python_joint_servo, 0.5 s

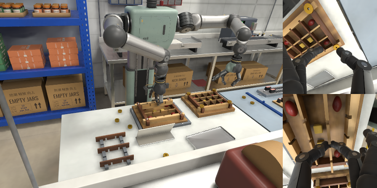R joints 94 16 -115 118 -64 -4 10, 355 -31 83, -8 4 -100, -100 0 8, 0, tips 0 -10 144, 23 78 145, 0 7 146, -23 79 145. L joints 131 85 -136 120 -84 0 -5, 378 455 171, 0 0 -100, 62 78 0, 28, tips 0 24 145, 23 -101 131, 0 -22 147, -23 -103 129. Torso joints 783. Base. Camera 1252 -458 713, -81 29 -50, 31 95 4
right.servo_j([1.635, 0.272, -2.008, 2.066, -1.113, -0.076, 0.174])
right.gripper.move(0.000)
right.move_thumb(0.000, -0.010, 0.144)
right.move_index(0.023, 0.078, 0.145)
right.move_middle(0.000, 0.007, 0.146)
right.move_ring(-0.023, 0.079, 0.145)
left.servo_j([2.280, 1.486, -2.372, 2.088, -1.459, 0.002, -0.094])
left.gripper.move(0.028)
left.move_thumb(0.000, 0.024, 0.145)
left.move_index(0.023, -0.101, 0.131)
left.move_middle(0.000, -0.022, 0.147)
left.move_ring(-0.023, -0.103, 0.129)
torso.move(0.783)
base.move(0.000, 0.000, 0.000)

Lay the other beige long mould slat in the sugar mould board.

right.servo_j([1.621, 0.244, -2.019, 2.039, -1.126, -0.074, 0.178])
right.move_thumb(0.000, 0.001, 0.139)
right.move_middle(0.000, -0.012, 0.136)
left.move_thumb(0.000, 0.024, 0.144)
left.move_index(0.023, -0.103, 0.128)
base.move(0.000, 0.000, 0.001)
